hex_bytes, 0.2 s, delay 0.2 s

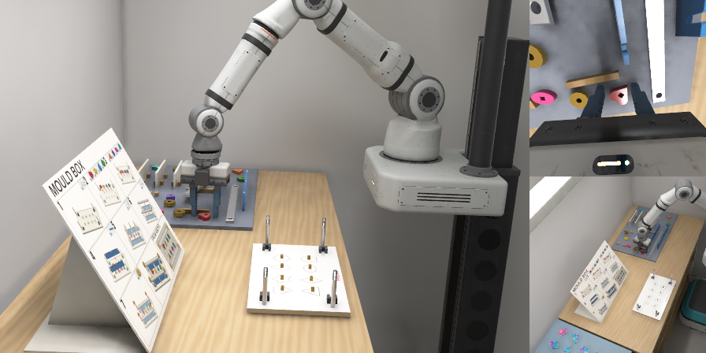R -126 512 1520, 0 100 0, 99 0 -14, 42. Base. Camera 537, 1 27 96, 100 -4 0

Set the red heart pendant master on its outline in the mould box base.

800800800800800800FAA800800800
